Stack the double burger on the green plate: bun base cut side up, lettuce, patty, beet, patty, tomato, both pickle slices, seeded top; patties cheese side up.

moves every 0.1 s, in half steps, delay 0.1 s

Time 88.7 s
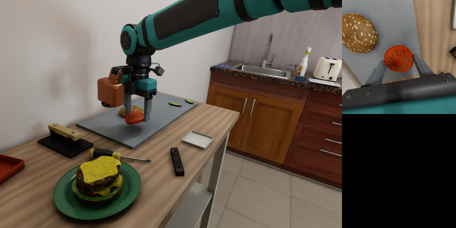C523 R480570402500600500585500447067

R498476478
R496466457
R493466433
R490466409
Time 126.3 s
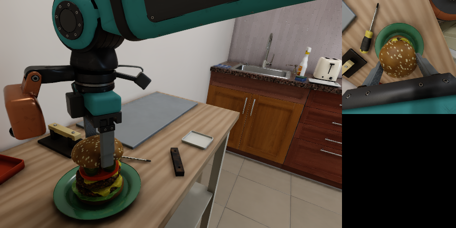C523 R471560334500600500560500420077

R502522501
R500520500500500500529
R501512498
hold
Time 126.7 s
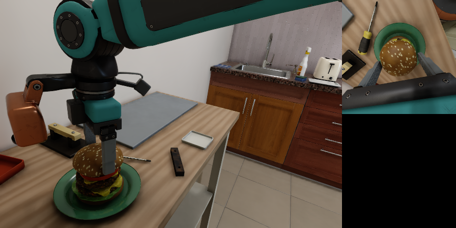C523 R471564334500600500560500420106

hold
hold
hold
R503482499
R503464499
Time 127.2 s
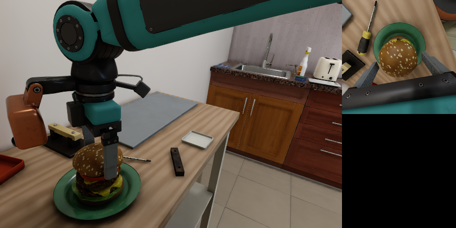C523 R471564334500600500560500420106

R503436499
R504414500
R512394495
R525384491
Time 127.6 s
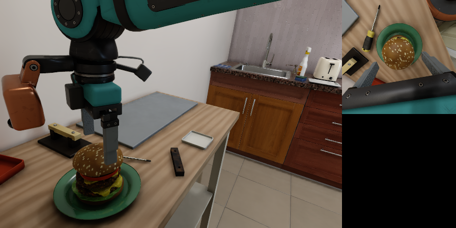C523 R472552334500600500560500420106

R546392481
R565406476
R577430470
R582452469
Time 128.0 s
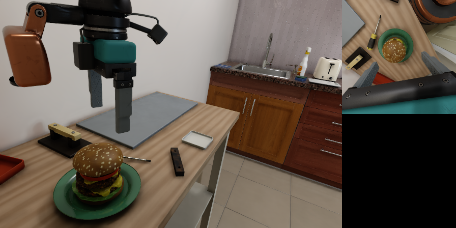C523 R480536331500600500560500420106

R578468469
R569478473
R555484477
R542488484
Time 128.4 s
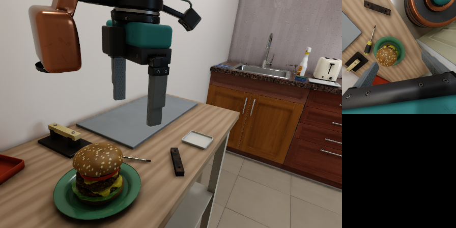C523 R491532326500600500560500420106

hold
R514494494
hold
hold
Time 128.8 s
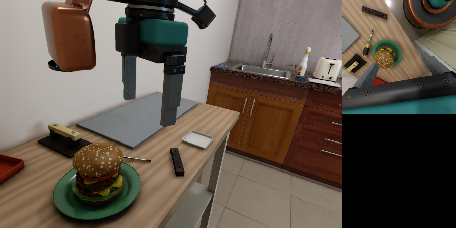C523 R495531325500600500560500420106

R503498499
hold
hold
hold
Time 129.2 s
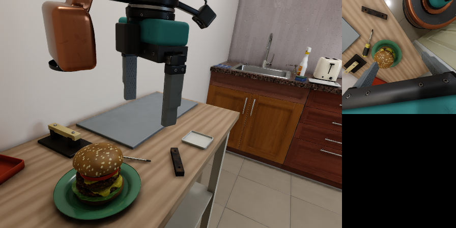C523 R495531325500600500560500420106

hold
hold
hold
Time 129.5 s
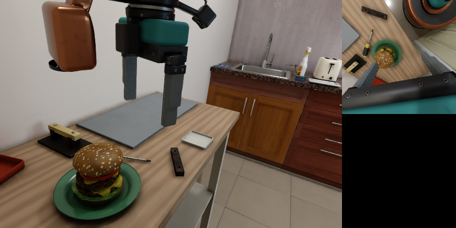C523 R495531325500600500560500420106

hold
hold
R503498499
done
